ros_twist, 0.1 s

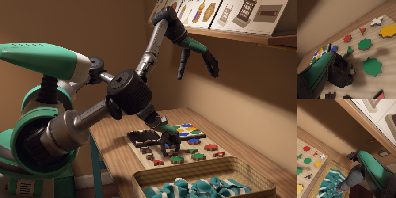R 585 -76 388, 0 0 -100, 100 0 0, 96, tips 15 -12 123, 21 106 124, 4 106 125, -13 107 122, -28 104 102. L 550 188 28, 0 0 -100, -92 -38 0, 27, tips 15 -17 124, 15 -76 125, 6 -44 75, -10 -40 66, -21 -39 60. Base. Camera 148 -1398 636, 19 95 -23, 98 -21 -6

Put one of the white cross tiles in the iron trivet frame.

right_twist: {linear: {x: -0.001, y: 0.001, z: 0.003}, angular: {x: 0.00, y: 0.00, z: 0.00}}
right_gripper: {position: 0.096}
right_thumb: {thumb_x: 0.000, thumb_y: 0.000, thumb_z: 0.000}
right_index: {index_x: 0.000, index_y: 0.000, index_z: 0.000}
right_middle: {middle_x: 0.000, middle_y: 0.000, middle_z: 0.000}
right_ring: {ring_x: 0.000, ring_y: 0.000, ring_z: 0.000}
right_little: {little_x: 0.000, little_y: 0.000, little_z: 0.000}
left_twist: {linear: {x: 0.007, y: -0.001, z: -0.022}, angular: {x: 0.00, y: 0.00, z: 0.00}}
left_gripper: {position: 0.028}
left_thumb: {thumb_x: 0.000, thumb_y: 0.000, thumb_z: 0.000}
left_index: {index_x: 0.000, index_y: 0.000, index_z: 0.000}
left_middle: {middle_x: 0.000, middle_y: 0.000, middle_z: 0.000}
left_ring: {ring_x: 0.000, ring_y: 0.000, ring_z: 0.000}
left_little: {little_x: 0.000, little_y: 0.000, little_z: 0.000}
cmd_vel: {linear: {x: 0.000, y: 0.000}, angular: {z: 0.00}}
